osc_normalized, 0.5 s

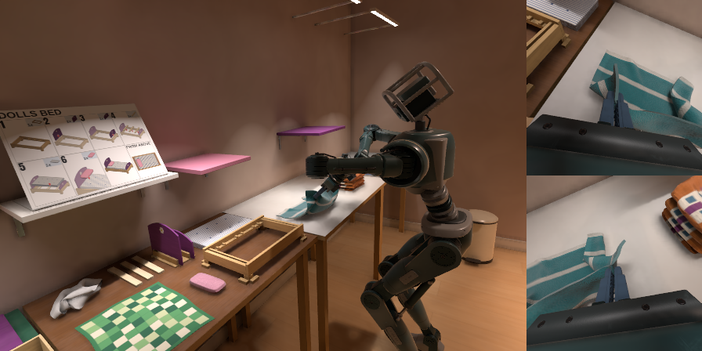R 437 -90 898, 69 -14 -71, -20 -98 0, 4. L 438 158 900, 69 14 -71, 19 -98 0, 4. Base. Camera -201 1376 1362, 60 -76 -25, -79 -60 -7

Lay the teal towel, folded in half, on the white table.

[-0.165, -0.002, -0.128, -0.003, 0.000, 0.031, 1.00, -0.166, 0.002, -0.126, -0.001, 0.000, -0.025, 1.00, 0.000, 0.000, 0.000]
